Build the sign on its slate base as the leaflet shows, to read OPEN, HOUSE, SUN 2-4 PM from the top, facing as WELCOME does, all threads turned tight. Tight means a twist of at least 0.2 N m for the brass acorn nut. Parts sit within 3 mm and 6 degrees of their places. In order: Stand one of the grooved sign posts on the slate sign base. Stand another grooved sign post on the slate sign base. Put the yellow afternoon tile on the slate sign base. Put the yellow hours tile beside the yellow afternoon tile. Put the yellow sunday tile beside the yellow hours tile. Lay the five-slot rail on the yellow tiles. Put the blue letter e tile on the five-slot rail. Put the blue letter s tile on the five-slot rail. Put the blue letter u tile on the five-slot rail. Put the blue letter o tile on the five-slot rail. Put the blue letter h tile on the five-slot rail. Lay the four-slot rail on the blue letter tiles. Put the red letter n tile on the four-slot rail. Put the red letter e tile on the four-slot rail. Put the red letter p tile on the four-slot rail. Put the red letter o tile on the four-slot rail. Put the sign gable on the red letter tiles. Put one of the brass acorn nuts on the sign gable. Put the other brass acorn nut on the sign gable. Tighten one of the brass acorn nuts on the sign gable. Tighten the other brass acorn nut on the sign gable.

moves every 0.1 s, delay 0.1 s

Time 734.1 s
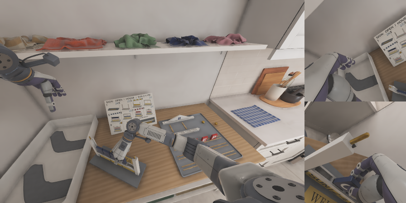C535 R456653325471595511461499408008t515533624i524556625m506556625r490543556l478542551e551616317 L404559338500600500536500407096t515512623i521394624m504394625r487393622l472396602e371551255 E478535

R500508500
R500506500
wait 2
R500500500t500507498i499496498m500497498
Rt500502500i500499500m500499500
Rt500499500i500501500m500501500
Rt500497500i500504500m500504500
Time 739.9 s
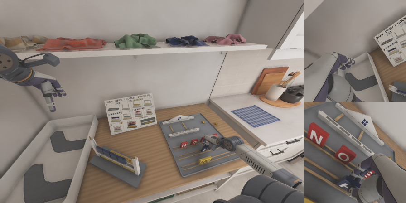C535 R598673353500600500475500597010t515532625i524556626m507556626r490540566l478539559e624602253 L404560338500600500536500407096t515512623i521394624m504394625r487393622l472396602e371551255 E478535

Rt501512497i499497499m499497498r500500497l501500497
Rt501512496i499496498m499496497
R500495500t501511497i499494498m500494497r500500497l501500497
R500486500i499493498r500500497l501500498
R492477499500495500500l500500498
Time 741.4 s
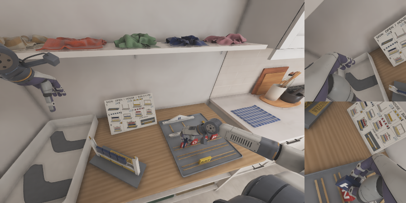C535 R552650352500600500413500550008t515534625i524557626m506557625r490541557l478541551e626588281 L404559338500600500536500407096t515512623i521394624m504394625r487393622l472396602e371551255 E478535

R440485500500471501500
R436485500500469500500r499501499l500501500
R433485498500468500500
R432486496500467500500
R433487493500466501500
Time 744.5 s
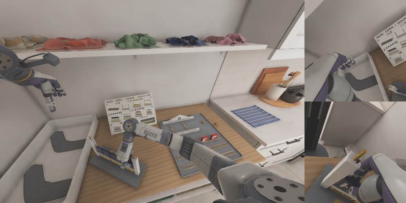C535 R468654320504600500461501408008t515534625i524557626m507557625r490543556l478542551e547615318 L404559338500600500536500407096t515512623i521394624m504394625r487393622l472396602e371551255 E478535

hold
Rt501511496m499495498
Rt500505498i499497499m500498499
R500499500t500499500i500501500m500501500
Rt500498500i500503500m500502500
Rt500496500i500504500m500504500
Rt500492500i500510500m500509500r500499502l501499502
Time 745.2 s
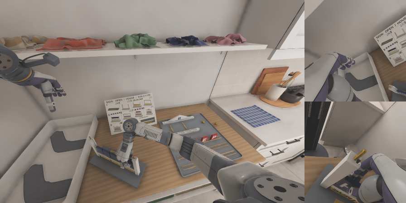C535 R468654320504600500461501408012t515532624i524559626m507559625r490543556l478542551e547615318 L404559338500600500536500407096t515512623i521394624m504394625r487393622l472396602e371551255 E478535

Rt500495500i500508500m500507500r500499504l500499503
Ri500505500r501497505l500499504
Rr500499506l501497504
R500495500r500500504l501498505
R500487500r500500504l500500503
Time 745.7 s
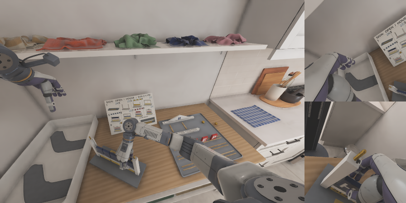C535 R468654320504600500461501408025t515527624i524567626m507566625r490540562l478539556e547615318 L404559338500600500536500407096t515512623i521394624m504394625r487393622l472396602e371551255 E478535

R500481501501503500500t500498500i500502500m500503500l500500503
R501481502501508500500r500500502
R506482509500516500500r500500501
R515482520500525500500
R527486532500532500500
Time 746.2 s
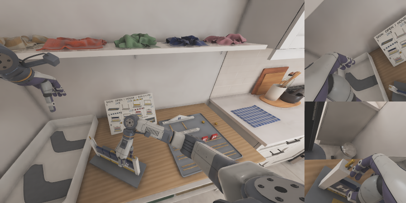C535 R468647321504600500452502412029t515525624i524569626m507569625r490540566l478539559e550613319 L404559338500600500536500407096t515512623i521394624m504394625r487393622l472396602e371551255 E478535

R538493540501535501500
R547502543501536501500
R552509542501535501500
R554514540501535500500
R554517538501535500500
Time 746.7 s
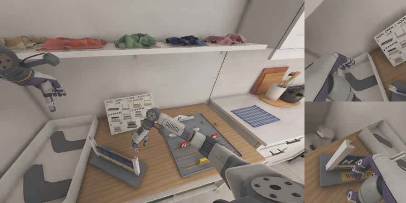C535 R487644339503600499412502452029t515525624i524569626m507569625r490540566l478539559e573613315 L404559338500600500536500407096t515512623i521394624m504394625r487393622l472396602e371551255 E478535

R555519537501535500500
R555521536501534501500
R556522535501533500500
R556522534501533500500
R556522534501534500500
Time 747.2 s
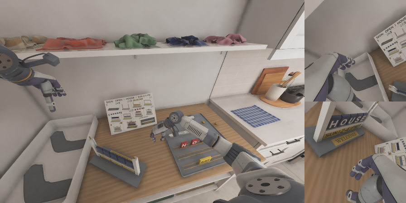C535 R513653357501600499400501508029t515525624i524569626m507569625r490540566l478539559e596612303 L404559338500600500536500407096t515512623i521394624m504394625r487393622l472396602e371551255 E478535

R556522534501534500500
R556522533501534500500
R555522533501533500500
R556521534501534500500
R555520535501534500500
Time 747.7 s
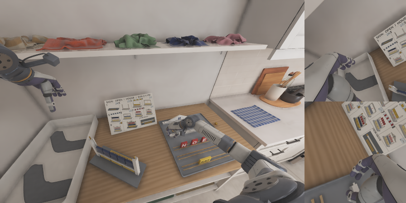C535 R541664373500600499421501561029t515525624i524569626m507569625r490540566l478539559e606609293 L404559338500600500536500407096t515512623i521394624m504394625r487393622l472396602e371551255 E478535

R555518535502534500500
R551518533501532500500
R544516528501528500500
R531512521501521500500
R518508513501512500500
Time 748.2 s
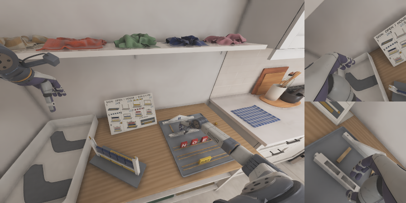C535 R567673389499600500464499593029t515525624i524569626m507569625r490540566l478539559e605612291 L404559338500600500536500407096t515512623i521394624m504394625r487393622l472396602e371551255 E478535

hold
R501501502500502499500
hold
hold
R499506500
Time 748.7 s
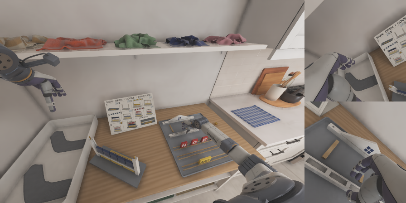C535 R572675393500600501475499597029t515525624i524569626m507569625r490540566l478539559e603613292 L404559338500600500536500407096t515512623i521394624m504394625r487393622l472396602e371551255 E478535

R499513500t500506500i500493500m499495500
R499517499
R500515499i500493500m500495500
R499509499t500504500i500498499m500495500
Rt500499500m500495500
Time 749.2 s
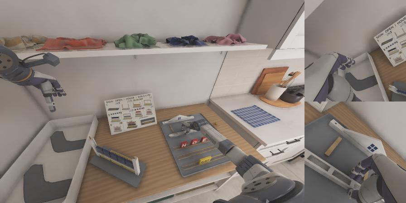C535 R572680392500600501475499597020t515529625i524563626m506564626r490540566l478539559e601615292 L404559338500600500536500407096t515512623i521394624m504394625r487393622l472396602e371551255 E478535

R500501500t500502499i499496499m500499499
Rt501507498i499494499m500498498r500500499l501500499
Rt501513497i499493499m500497498r500500497l501500497
Rt502514496i499493498m500496498
Rr500500497l501500497
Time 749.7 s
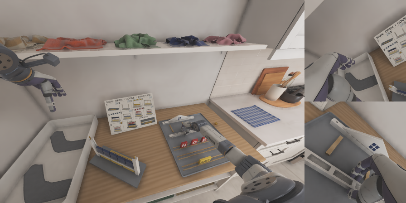C535 R571681392500600501475499597018t515529624i524562626m506562625r490540565l479539558e601615292 L404559338500600500536500407096t515512623i521394624m504394625r487393622l472396602e371551255 E478535

Rr500500497l501501497
Rt501512497
Rr500500497l500500498
Rr500501497l500500498
R500496500
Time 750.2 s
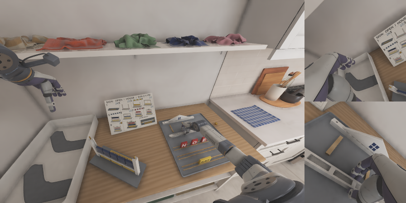C535 R571681392500600501475499597018t515530624i524562626m507563625r490540560l479540554e601615292 L404559338500600500536500407096t515512623i521394624m504394625r487393622l472396602e371551255 E478535

R500490500
R496485498500497500500r499501498l500501499
R488484493500492500500
R477481486500485500500
R465476479500478500500t502512497r500501499l500501499
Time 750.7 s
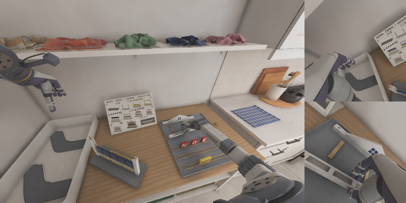C535 R569675391500600501469499595018t514530624i524562626m507563625r490541557l479541552e603614291 L404559338500600500536500407096t515512623i521394624m504394625r487393622l472396602e371551255 E478535

R456470475500473500500
R451466474499470500500
R449464474499469500500
R448463474499468501500
R448463474500467501500
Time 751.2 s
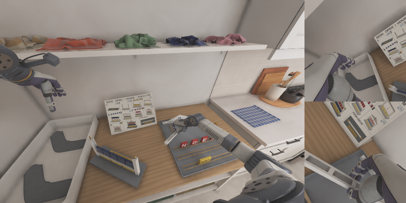C535 R544659378500600501426500567018t514530624i524562626m507563625r490542556l478542551e608607294 L404559338500600500536500407096t515512623i521394624m504394625r487393622l472396602e371551255 E478535

R449462476500467501500
R449462477500468500500
R447461477499467500500
R447463477499467500500
R446464477499468500500
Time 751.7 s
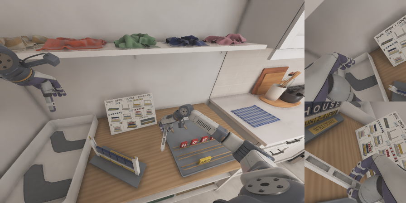C535 R519641366500600501402500518018t514530624i524562626m507563625r490542556l478542551e598606306 L404559338500600500536500407096t515512623i521394624m504394625r487393622l472396602e371551255 E478535

R445466476500468500500
R445468476500468500500
R445470476500467500500
R444472475499468500500
R442476474499468500500
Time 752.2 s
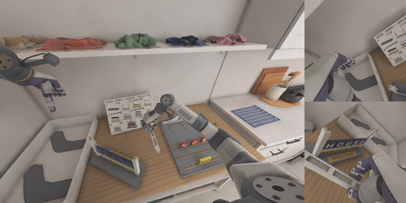C535 R495627356500600501405500469018t514530624i524562626m507563625r490542556l478542551e581605318 L404559338500600500536500407096t515512623i521394624m504394625r487393622l472396602e371551255 E478535

R440481473499469500500
R440486472500470500500
R441491471500471500500
R440496469500472501500
R441501468500473501500e438481503
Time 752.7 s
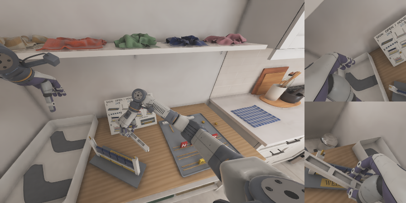C535 R466619343500600500432500426018t514530624i524562626m507563625r490542556l478542551e550600328 L404559338500600500536500407096t515512623i521394624m504394625r487393622l472396602e371551255 E478535

R445504470500476500500e447472504
R454506476500480500500t503512497m499496499r500501499e457468504
R468507483500486500500e469477501
R482508490500492501500
R493507496
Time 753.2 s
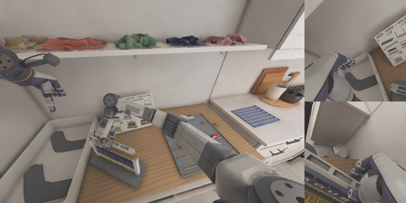C535 R444622331500600500461500408018t515530624i524562626m506563625r490543556l478542551e526588330 L404560338500600500536500407096t515512623i521394624m504394625r487393622l472396602e372551255 E478535

hold
hold
hold
hold
R500503500
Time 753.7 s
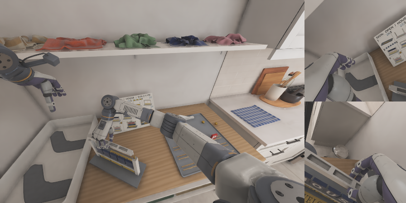C535 R443623330500600500462500407018t515530624i524562626m506563625r490543556l478542551e524588329 L404559338500600500536500407096t515512623i521394624m504394625r487393622l472396602e371551255 E478535

R500507500
R501509500499501499500
R500509500
R500509500
R500509500499500500500
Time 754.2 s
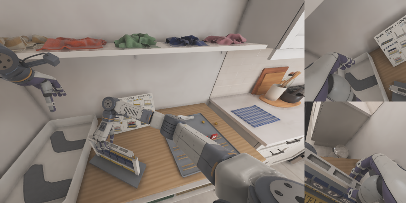C535 R443627330500600499462499408018t515530624i524562626m506563625r490543556l478542551e524590329 L404559338500600500536500407096t515512623i521394624m504394625r487393622l472396602e371551255 E478535

R500508500
R500508500499501500500
R500506500
R501505500
R501505500
